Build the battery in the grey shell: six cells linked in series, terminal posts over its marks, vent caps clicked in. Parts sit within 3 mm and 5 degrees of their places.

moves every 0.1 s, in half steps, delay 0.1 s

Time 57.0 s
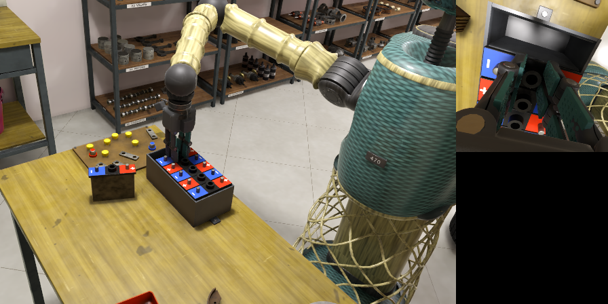C535 R481677508500600499577501563025e498609627

R499450497
R484436491500504500500
R464440482500510500500
R440462468500516500500
R422486459500522500500
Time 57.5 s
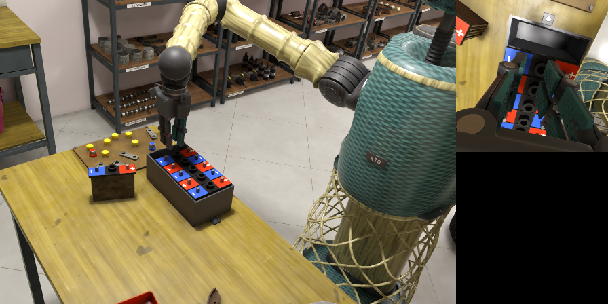C535 R473664504499600498582501558025e497600622

R412498456500524500500e478454434
R412502456500522500500e478464434
R412506456499522502500e477470431
R414510457501524503500e478474430
R419518460501522503500
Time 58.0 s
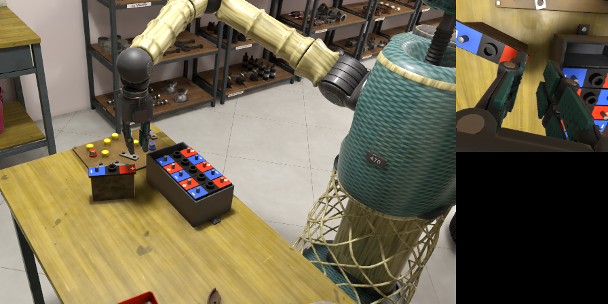C535 R449665492500600499592500539025e491590604

R430526464499520502500
R453528477499514502500
R476528489499510502500
R493518496
hold
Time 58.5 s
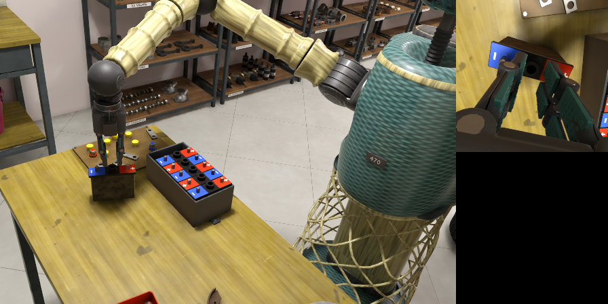C535 R437672487500600499596500527025e488588593

hold
hold
R500516500500500500510
R500534500
R503534499
